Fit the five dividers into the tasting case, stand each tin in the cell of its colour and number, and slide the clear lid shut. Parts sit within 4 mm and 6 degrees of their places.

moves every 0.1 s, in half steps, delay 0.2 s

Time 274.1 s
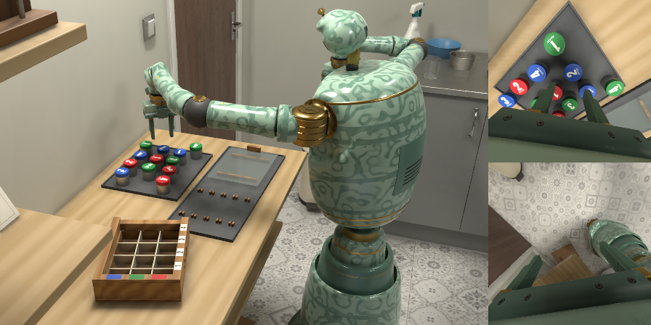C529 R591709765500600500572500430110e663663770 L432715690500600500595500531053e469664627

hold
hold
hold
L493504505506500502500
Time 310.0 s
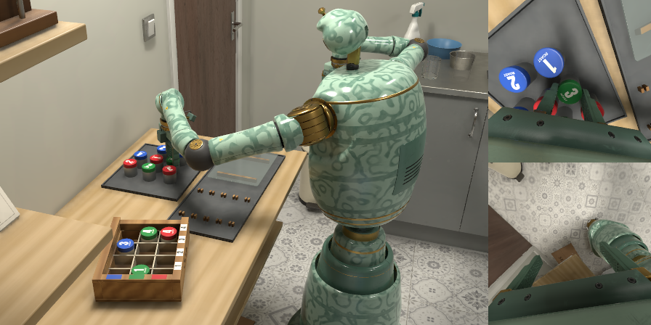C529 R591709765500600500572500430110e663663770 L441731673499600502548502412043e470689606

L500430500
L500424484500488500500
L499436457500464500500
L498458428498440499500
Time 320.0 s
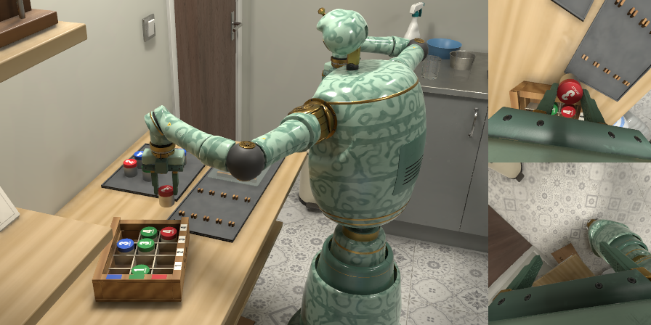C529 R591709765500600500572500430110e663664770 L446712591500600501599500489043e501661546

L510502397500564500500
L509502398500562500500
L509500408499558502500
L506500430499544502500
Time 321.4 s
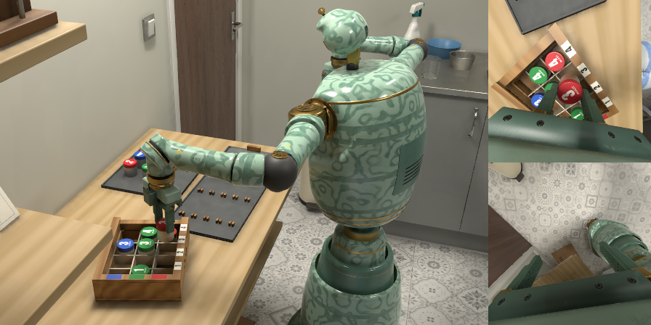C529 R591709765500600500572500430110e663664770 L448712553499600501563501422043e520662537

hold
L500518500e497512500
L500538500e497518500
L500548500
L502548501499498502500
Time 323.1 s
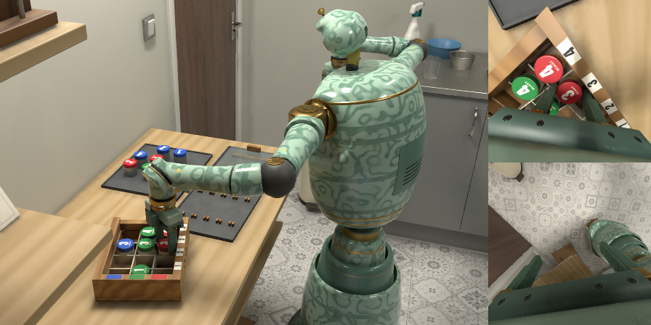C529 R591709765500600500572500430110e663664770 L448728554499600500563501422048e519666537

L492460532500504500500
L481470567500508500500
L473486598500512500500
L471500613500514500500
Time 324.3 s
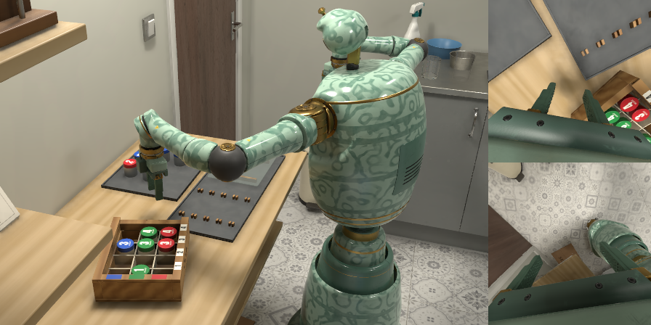C529 R591709765500600500572500430110e663663770 L436719604499600501546501411053e488667557

L468504619502512501500e445502595
L468502619499514502500
L471504616499514502500
L472504609502514501500
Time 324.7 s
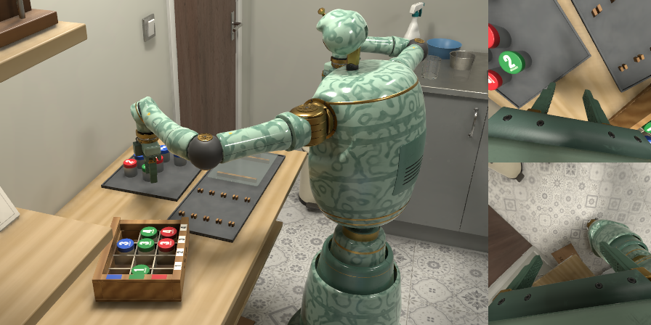C529 R591709765500600500572500430110e663664770 L429721634500600501536501407053e474669577

L479504584502510501500
L485502555502506501500
L492500525
L498498506
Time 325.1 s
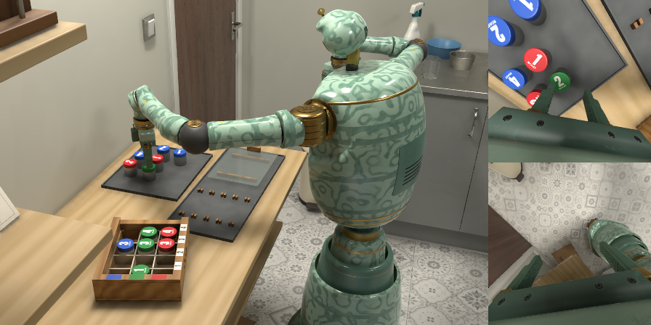C529 R591709765500600500572500430110e663664770 L423722658500600501527501404053e467671600

hold
hold
hold
hold
L500500497
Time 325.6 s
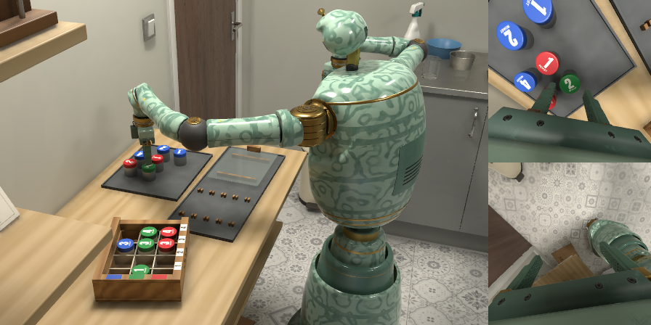C529 R591709765500600500572500430110e663664770 L422722662500600502526502403053e467671603

hold
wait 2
L503514500500502500500
L504528501
L502534501500502500500
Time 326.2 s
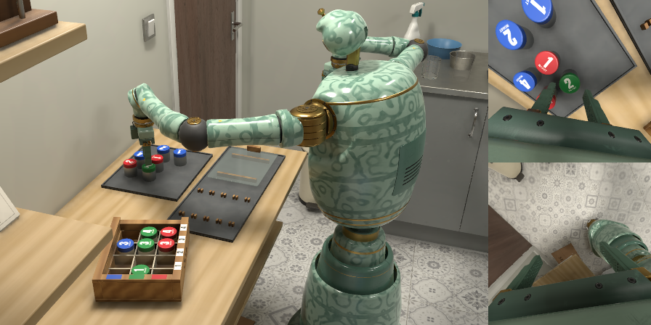C529 R591709765500600500572500430110e663664770 L422722661500600502526502403053e467671603

L500532500
L501522498
L501510498500500500460
L501504498500500500460
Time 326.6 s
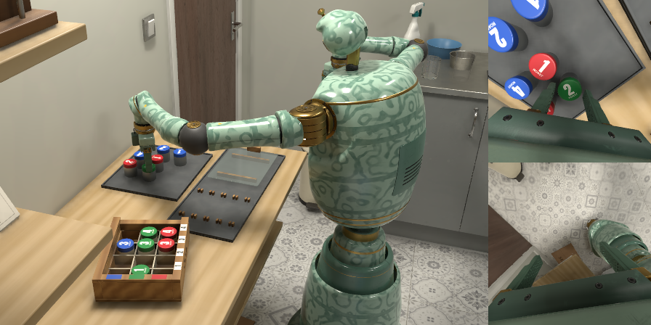C529 R591709765500600500572500430110e663664770 L422729662500600501524501403053e467674603

L500502500500500500460
L500502500500500500490
L500498500500500500490
L500486500500500500490
L502466501
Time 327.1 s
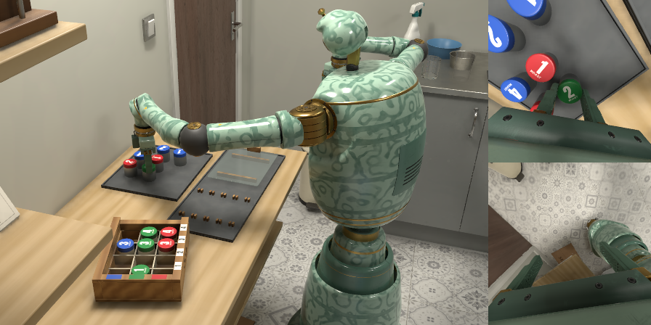C529 R591709765500600500572500430110e663664770 L422731661500600501524501403043e467675603

L503440500
L502424494502498501500
L503428471500486500500
L506442443500472500500
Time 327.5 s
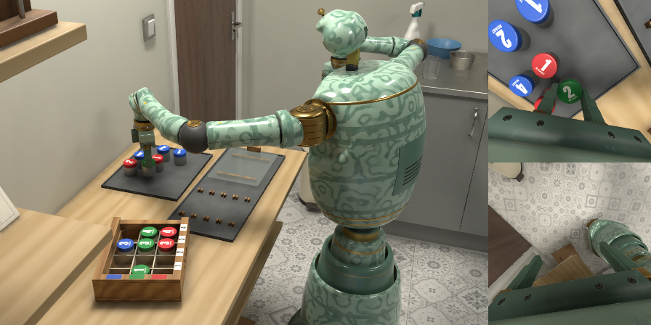C529 R591709765500600500572500430110e663664770 L422724662500600501524501403043e467672603

L511468415500458500500
L515490395498448499500
L514500387500444497500
L512502388500444497500
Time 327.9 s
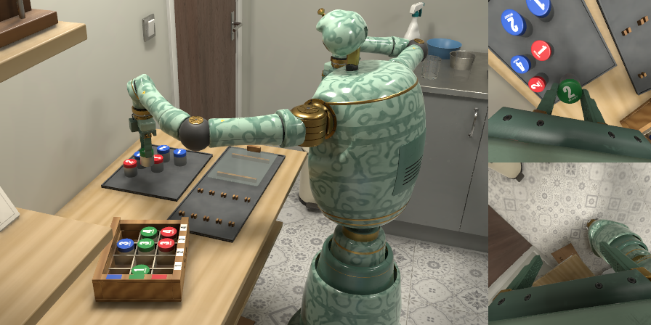C529 R591709765500600500572500430110e663664770 L424711650498600502543502410043e469666592

L514502389498444499500
L515500388498444499500
L515500388500444500500
L512502388500446500500
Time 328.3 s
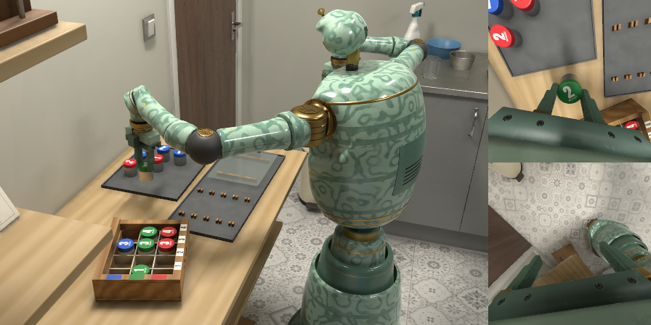C529 R591709765500600500572500430110e663664770 L426711626499600501577502436043e476666573

L513502391500446497500
L514500389500444497500
L514500389500444500500
L514500389500446500500
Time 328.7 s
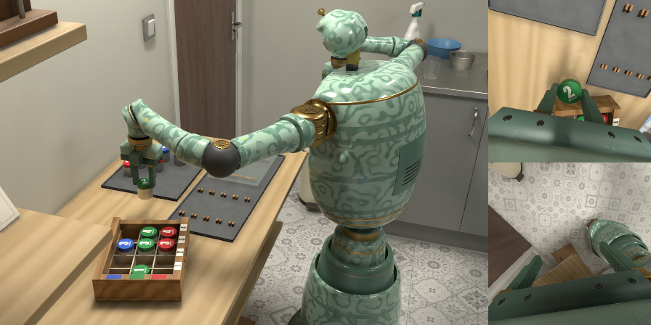C529 R591709765500600500572500430110e663664770 L429712601499600501596501473043e487666558

L513500391500446500500
L513500391498446499500
L513500391498446499500e537506474
L514500392500446500500e531508479
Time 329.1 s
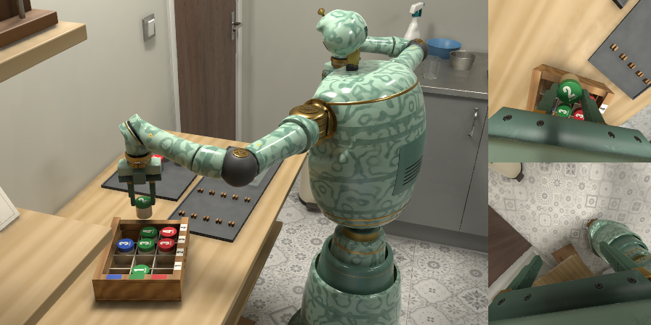C529 R591709765500600500572500430110e663664770 L431712577499600502599501515043e498666548

L513500394499446502500
L512500401497450500500
L510498425498462499500
L507498451500476500500
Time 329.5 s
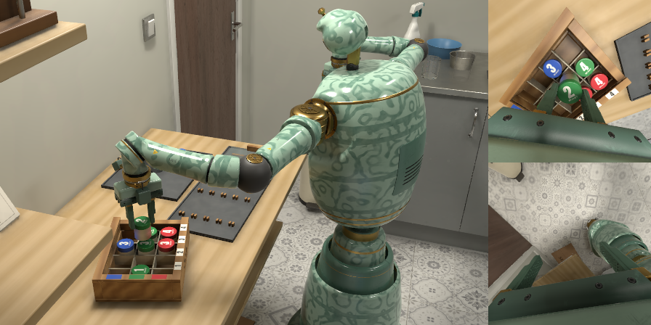C529 R591709765500600500572500430110e663664770 L434712553499600501584500555043e506667543

L503500474499488502500
hold
hold
hold
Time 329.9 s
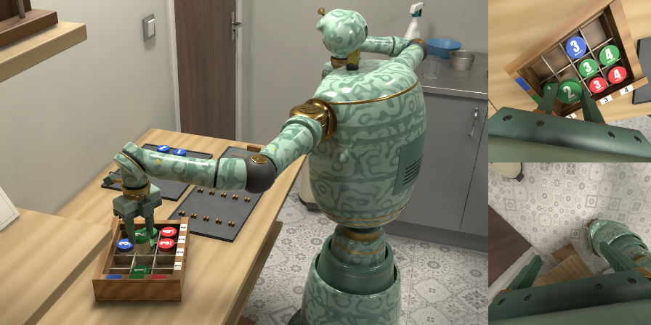C529 R591709765500600500572500430110e663664770 L435712540499600501571500571043e508667542

hold
L500498500
L500508500
L501526498
L501540498
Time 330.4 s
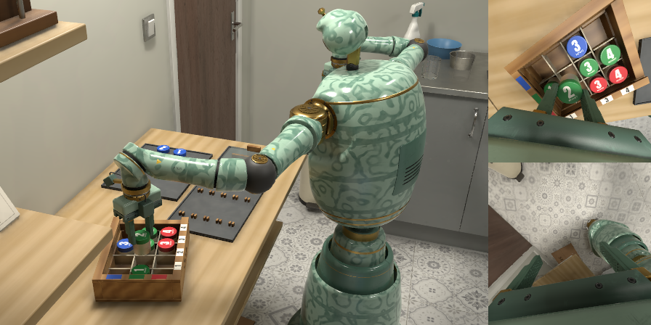C529 R591709765500600500572500430110e663664770 L435712540499600501571501571043e508667542

L501546498
L502546501
L502546501e498514499
L501536498
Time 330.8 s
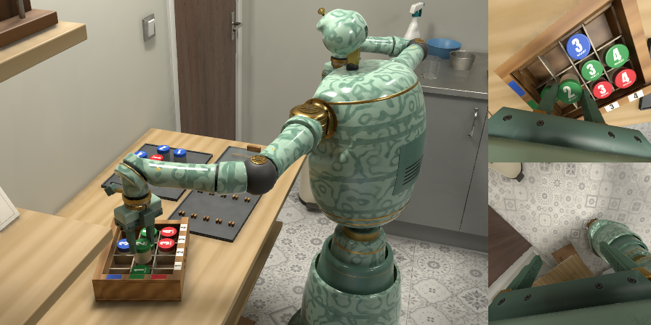C529 R591709765500600500572500430110e663664770 L435720540499600501571500571043e508668541

L500522500
L500512500500498500510
L500504500500500500505
hold
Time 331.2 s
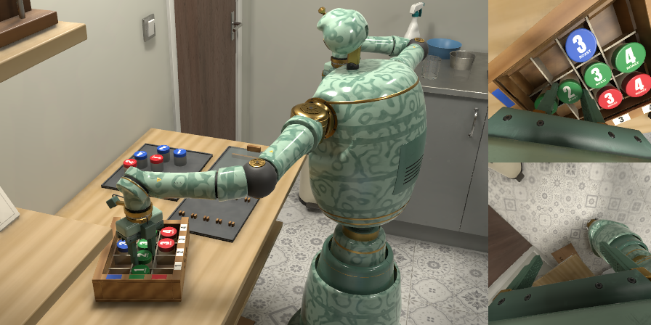C529 R591709765500600500572500430110e663663770 L435728540499600500571501571043e509670541

hold
L502490501
L502476501
L501464498
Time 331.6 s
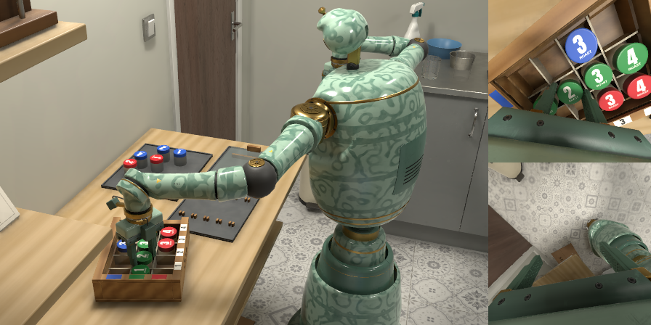C529 R591709765500600500572500430110e663663770 L435729540499600501571501571048e508670541

L501456498
L496458517500496500505
L492466550500488500500
L486480582500480500500
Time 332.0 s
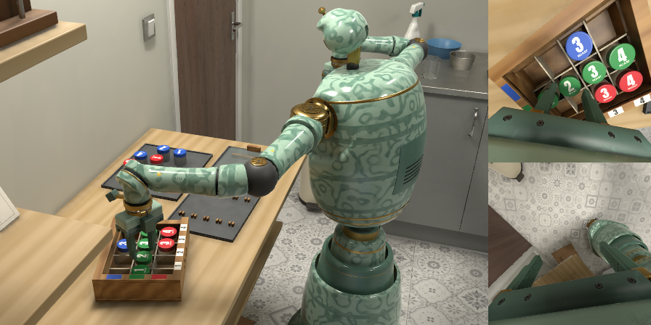C529 R591709765500600500572500430110e663663770 L435722540498600501571501571048e509668541

L482494602502476501500
L481502614502474501500e465502520
L481504617502472501500
L480504618503472503500
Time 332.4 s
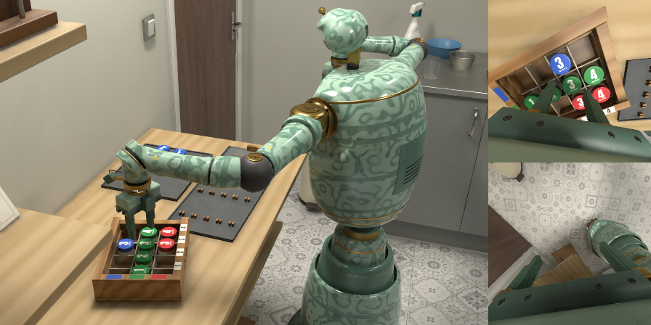C529 R591709765500600500572500430110e663663770 L432717557498600501561501580053e505666543

L481502617503474503500
L481502617503474503500
L481504617502472504500
L481504617502472504500
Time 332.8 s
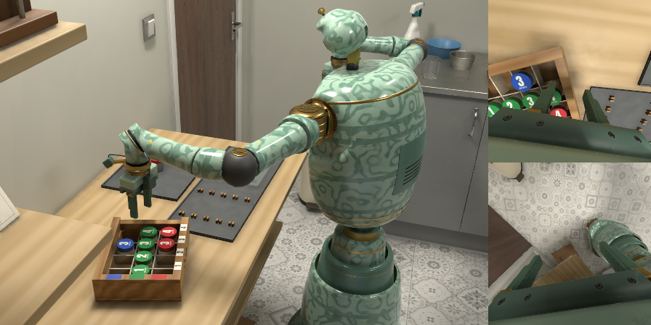C529 R591709765500600500572500430110e663664770 L428718583496600502543500590053e496666550

L481504617502472501500
L481502617500472503500
L481502617502474504500
L482502615502474504500e453496578
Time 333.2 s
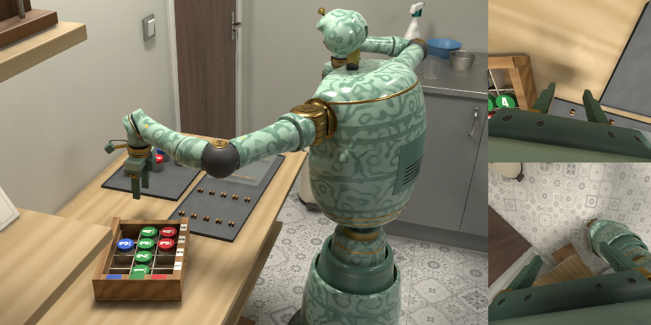C529 R591709765500600500572500430110e663664770 L424719609494600502523499597053e484667562

L482502615502472504500
L479502616501472506500
L479504616501474506500
L481502617502474504500
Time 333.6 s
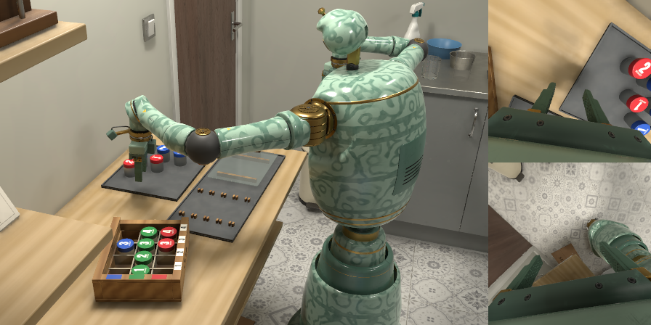C529 R591709765500600500572500430110e663664770 L421720635492600501502499600053e473667580

L481502617502472504500
L481502614499472504500
L482502610499474504500
L486502592502480504500
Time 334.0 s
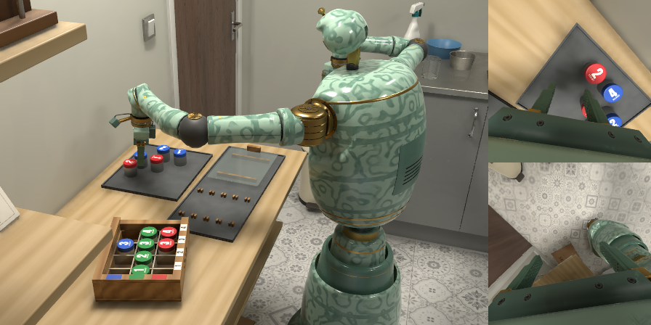C529 R591709765500600500572500430110e663664770 L416721661490600499481499598053e467667604

L489500566502486504500
L492500538500490503500
hold
hold
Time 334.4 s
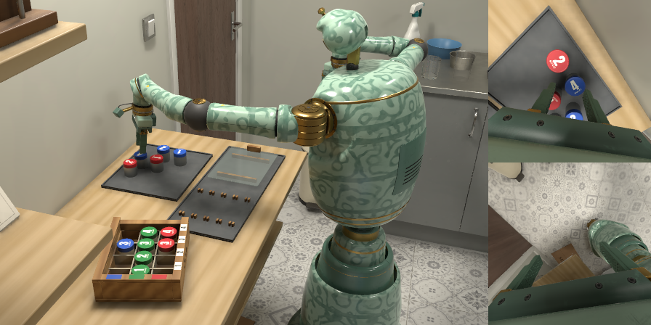C529 R591709765500600500572500430110e663664770 L414722680489599497466499594053e469667629

hold
hold
L500514500
L500530500500502500500
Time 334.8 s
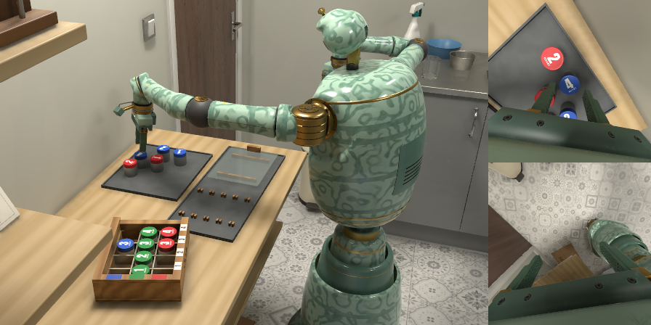C529 R591709765500600500572500430110e663664770 L413722683488599497463498593053e470667632

L501536498
L501532498
L500522500
L500512500502500501460
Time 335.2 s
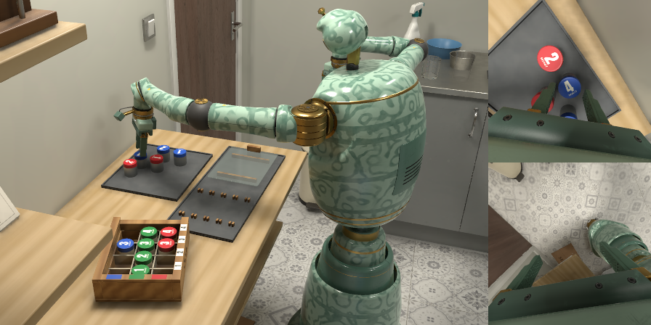C529 R591709765500600500572500430110e663664770 L413728684488599497464499593053e470670633

L501504498502500501460
L501500498500500500460
L500500500498500499490
L500498500500500500490
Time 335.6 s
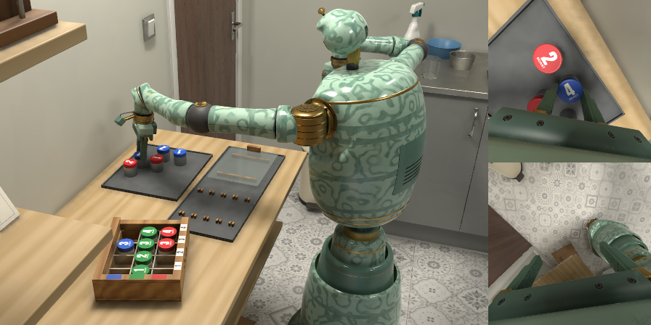C529 R591709765500600500572500430110e663664770 L413731684488599498464498593043e470672632

L501484498500500500490
L500466497
L501440498
L502424494500502500500e498458490
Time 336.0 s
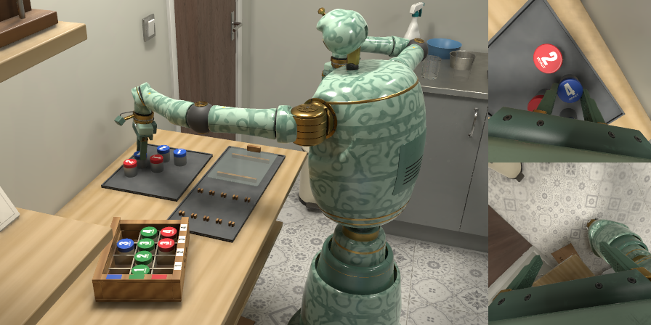C529 R591709765500600500572500430110e663664770 L413731684488599497464498593043e470671632

L503426471500508500500e492458457
L505440441500516500500
L507468410498524499500
L510490388498530499500
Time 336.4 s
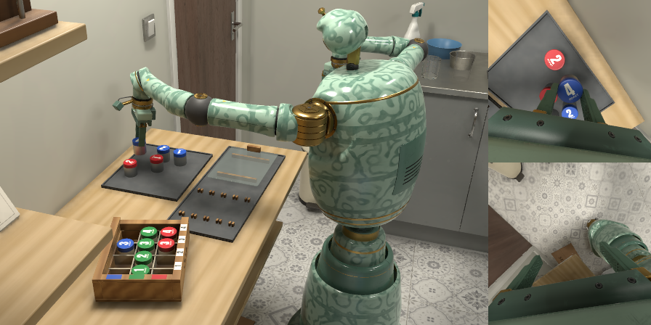C529 R591709765500600500572500430110e663664770 L413715681487599498467498594043e469663628

L512500380500534497500
L512502380500534497500
L512504380498534499500
L510504378498534499500
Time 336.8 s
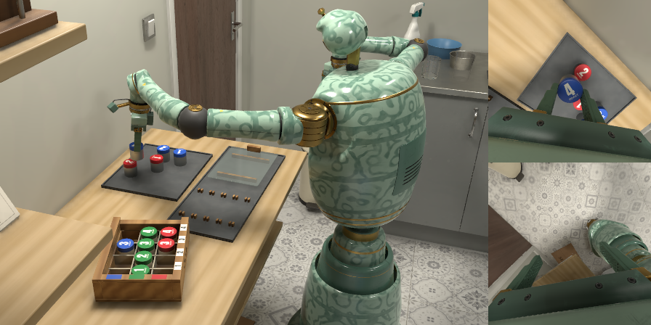C529 R591709765500600500572500430110e663664770 L415711659487599500488498599043e467663602

L510502378500534497500
L512502380500534497500
L512500380498534499500
L510500381500532500500
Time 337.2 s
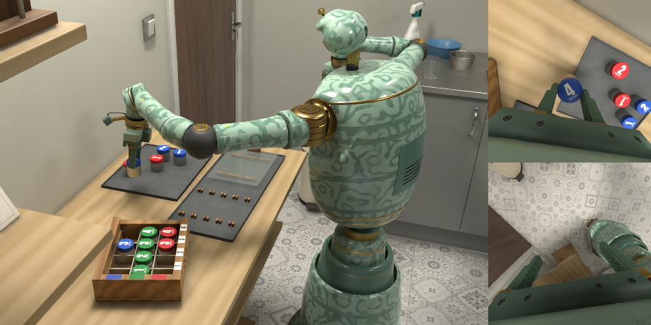C529 R591709765500600500572500430110e663664770 L417711632487599503514499599043e474665578

L510500381500532500500
L510500381500534500500
L512502382498534499500
L512502382499534502500
